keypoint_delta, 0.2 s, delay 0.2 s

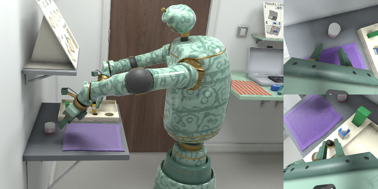R -185 603 1480, -24 76 -60, -93 0 37, 24. L -280 609 1261, -53 82 21, 37 -1 93, 49. Base. Camera 679, 3 34 94, 100 -8 0

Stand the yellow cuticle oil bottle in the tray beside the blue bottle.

R504501497495501503506501498 L500500500 B500500500
